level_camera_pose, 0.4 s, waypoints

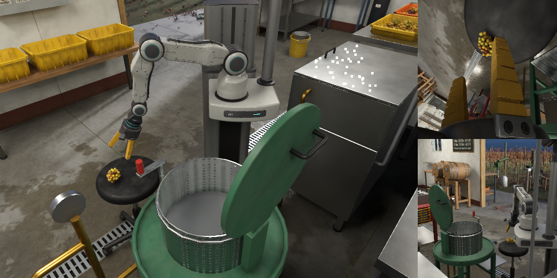R -409 854 1055, -43 90 -10, 90 43 0, 89. Camera 1598, 0 60 80, 100 1 0
R398713514457590490590543500089

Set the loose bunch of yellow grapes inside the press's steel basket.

R383746512458590491591542499089
